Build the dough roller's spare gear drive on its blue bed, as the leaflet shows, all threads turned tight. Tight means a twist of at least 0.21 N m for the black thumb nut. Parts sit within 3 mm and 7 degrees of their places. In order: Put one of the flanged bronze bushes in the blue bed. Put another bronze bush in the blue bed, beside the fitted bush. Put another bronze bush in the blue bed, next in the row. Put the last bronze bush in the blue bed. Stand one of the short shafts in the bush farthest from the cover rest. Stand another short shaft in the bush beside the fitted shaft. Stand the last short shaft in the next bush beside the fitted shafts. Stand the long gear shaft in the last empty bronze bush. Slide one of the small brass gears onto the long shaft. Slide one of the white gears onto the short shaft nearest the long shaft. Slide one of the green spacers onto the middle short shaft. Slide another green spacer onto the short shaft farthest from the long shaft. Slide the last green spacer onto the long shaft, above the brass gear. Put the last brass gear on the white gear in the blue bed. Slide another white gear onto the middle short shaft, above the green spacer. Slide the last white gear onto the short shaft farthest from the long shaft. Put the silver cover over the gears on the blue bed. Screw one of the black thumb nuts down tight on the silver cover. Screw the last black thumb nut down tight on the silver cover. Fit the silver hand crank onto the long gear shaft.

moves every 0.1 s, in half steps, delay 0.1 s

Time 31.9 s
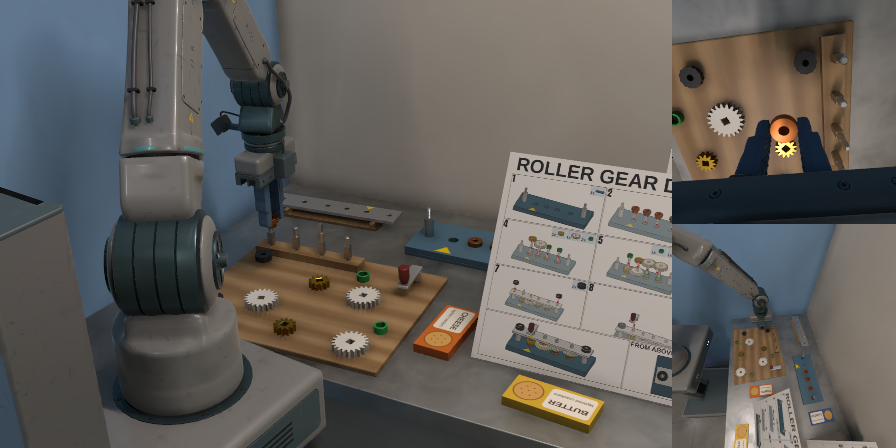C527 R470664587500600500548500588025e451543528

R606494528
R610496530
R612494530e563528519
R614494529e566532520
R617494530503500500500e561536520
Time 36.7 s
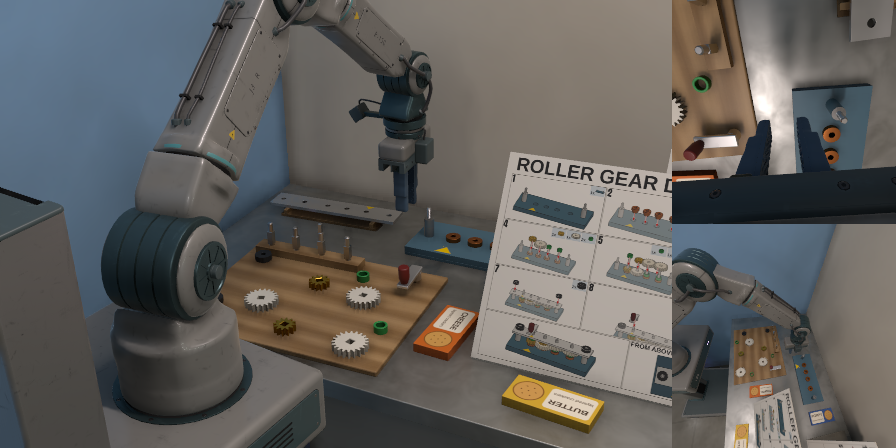C527 R516666597500600501547499588024e474556537

R411508468
R418514470498498501500
R441520478
R464522487
R484516494
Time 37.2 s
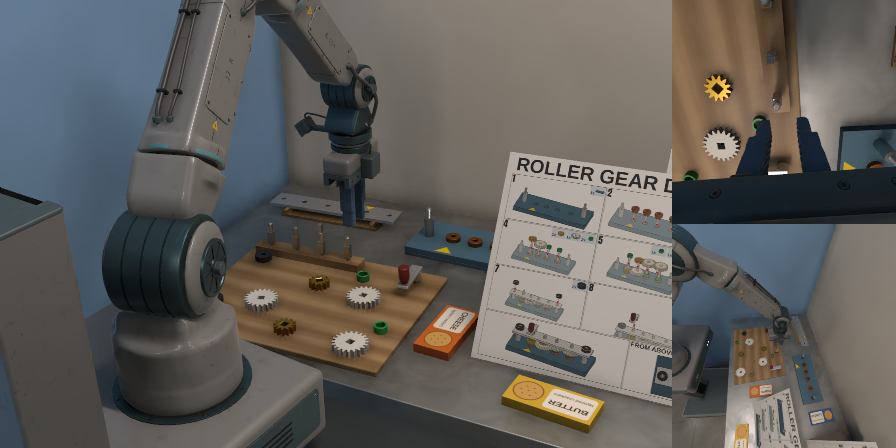C527 R497669590500600501546500589024e465551534

hold
hold
hold
hold
R500518503
R499536506
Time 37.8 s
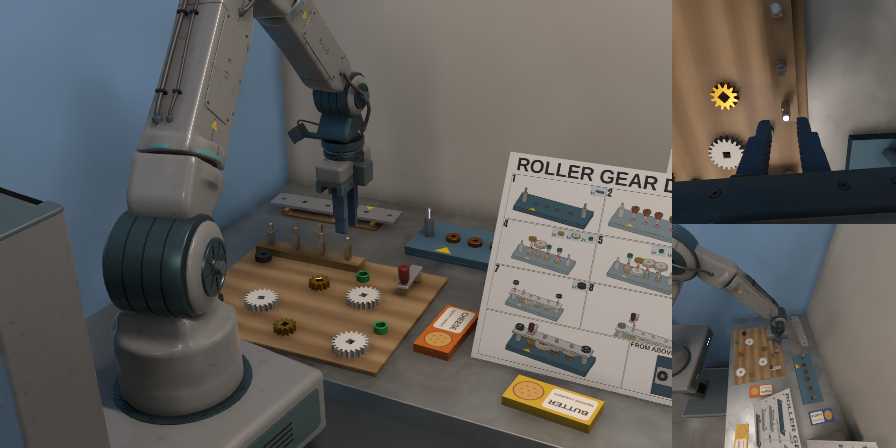C527 R496672590500600500546500589024e465552535

R501548504
R501548502
R500544500
R500538500
R500522500
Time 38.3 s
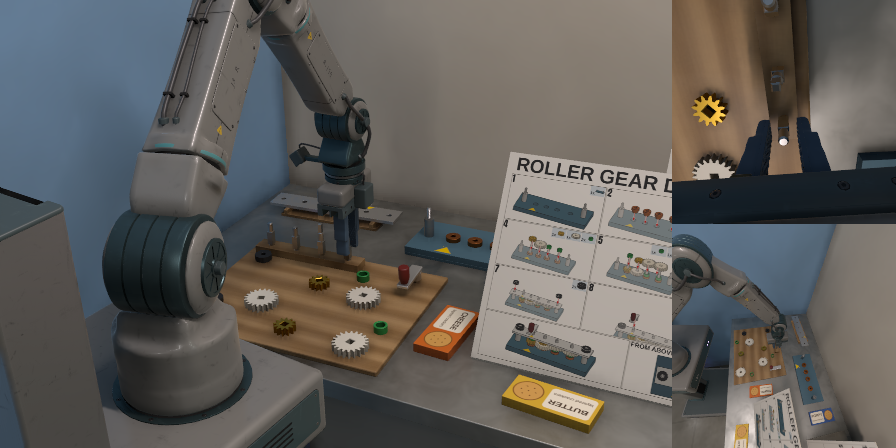C527 R496683590499600500546500589024e468558541

hold
hold
R500500500500498500476
hold
hold
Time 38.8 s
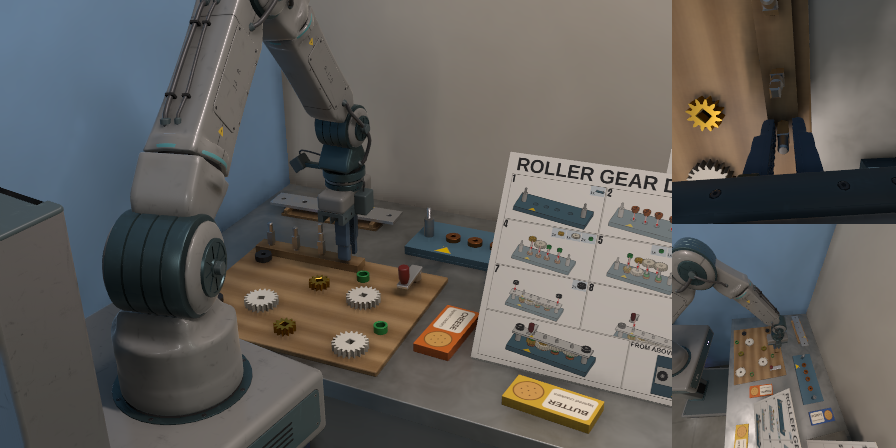C527 R496684590499600500545500589009e468559541

hold
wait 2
R500476500
R504454499
R529440499
R559446500
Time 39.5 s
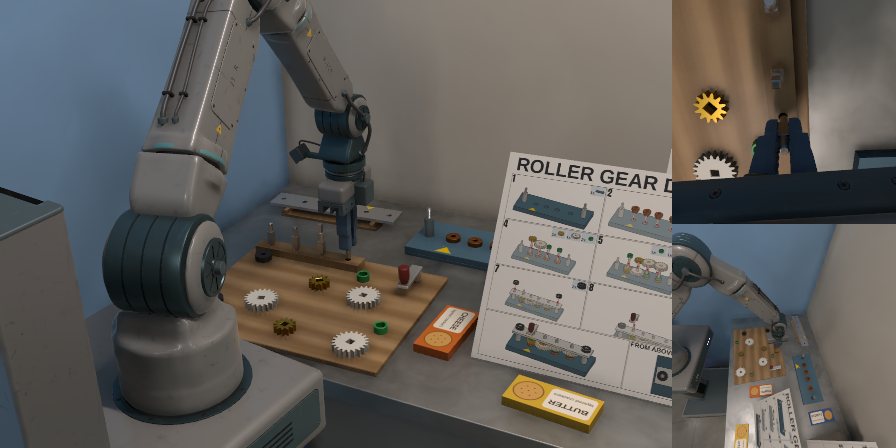C527 R498677590500600500545500589009e467555538

R586462500500498500500
R599482498e557514491
R606494498500498500500
R612498499500498500500
R616500501
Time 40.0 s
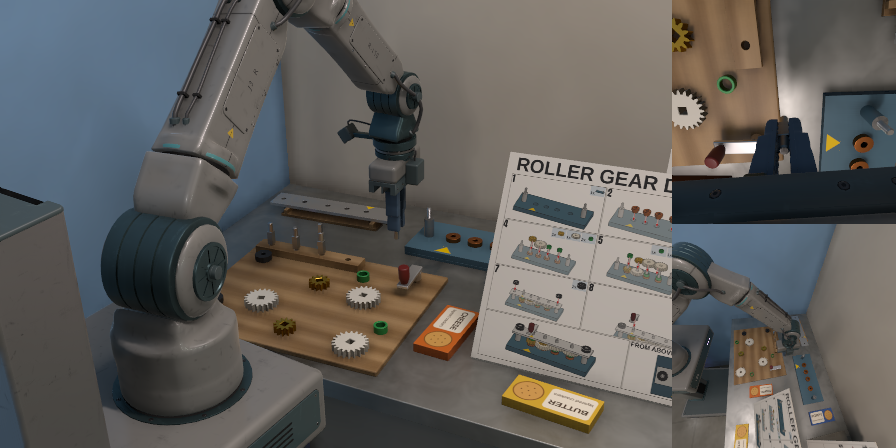C527 R522672590499600500543500590009e481558536

R618500500500498500500
R620500500500496500500
R620500500
R613502500502498499500
R608504500502498499500
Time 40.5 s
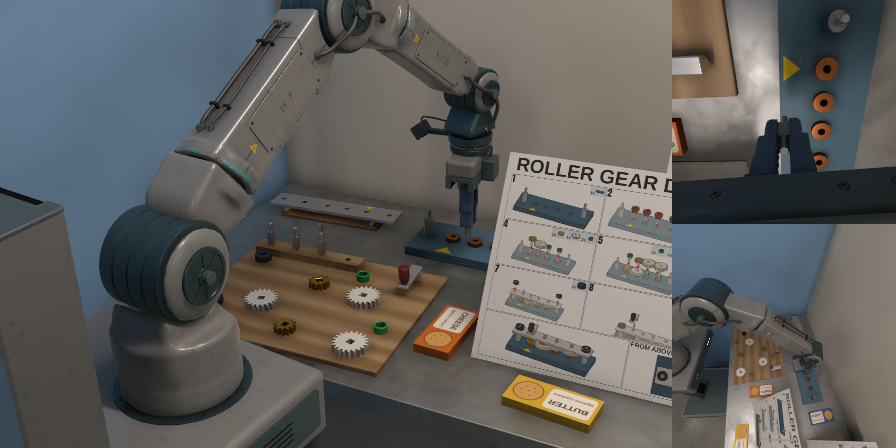C527 R552672591499600500541500591009e497572536

R602510499
R593518500500498500500
R562530500
R530536501
R506524501
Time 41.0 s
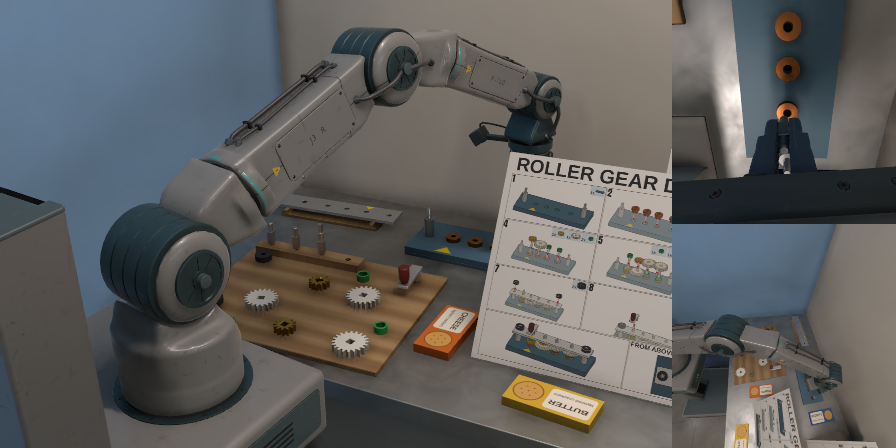C527 R571677590499600500540500592009e509588537

hold
R498500501
R500500500
hold
R500502500
R501506502
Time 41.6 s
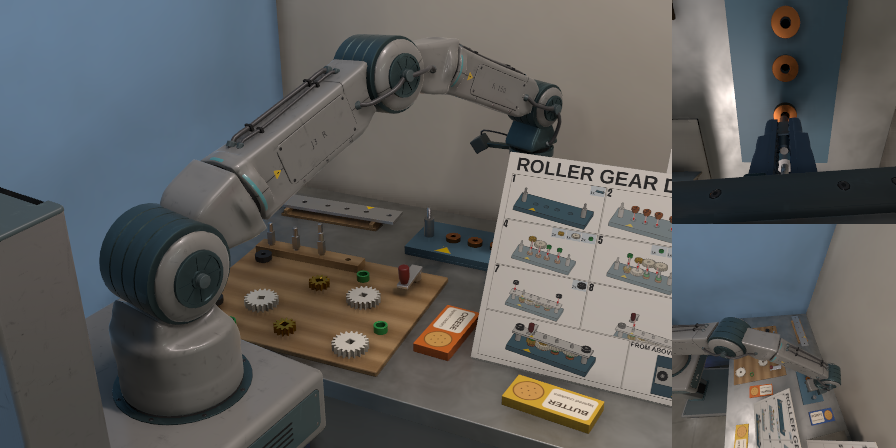C527 R571679591499600501540500592009e509589537

R501510502502500499500
R501514502
R498518501
R498524501
R500524500
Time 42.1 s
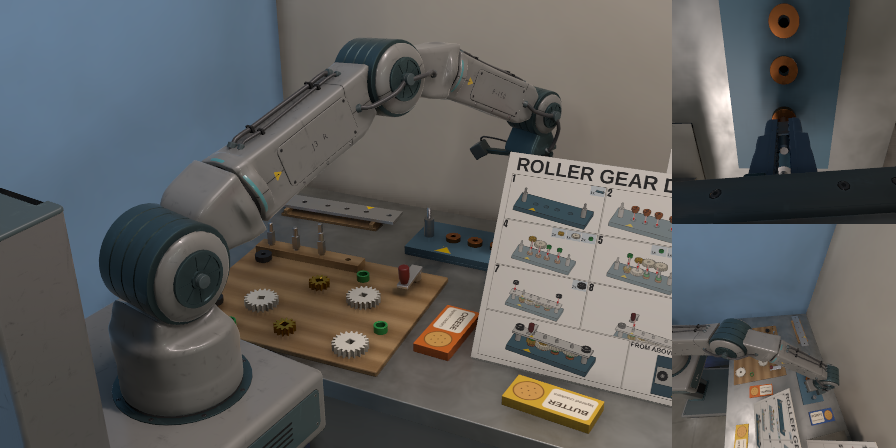C527 R571683591500600501540499592009e510591537

hold
hold
R499502498498500501510
R499502498498500501509
R500498500500500500500
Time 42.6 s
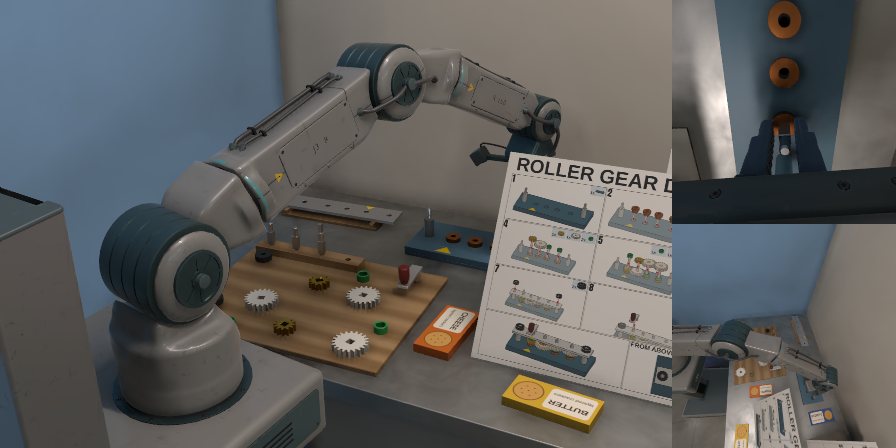C527 R571684591499600501540500592018e510592538

R501478502
R500454500
R491430501
R477422502500500500506
R450438506
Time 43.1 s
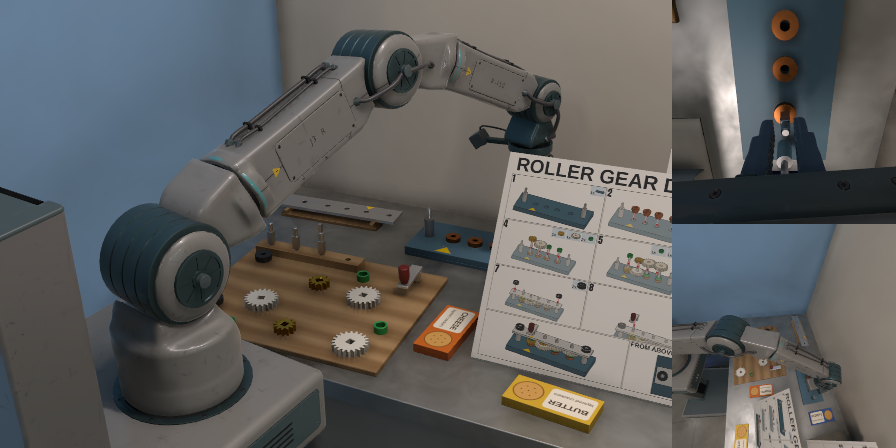C527 R569672591500600501540499592018e507584536

R425462509500502500500
R408482512
R404488510
R398494509
R392494510500502500500
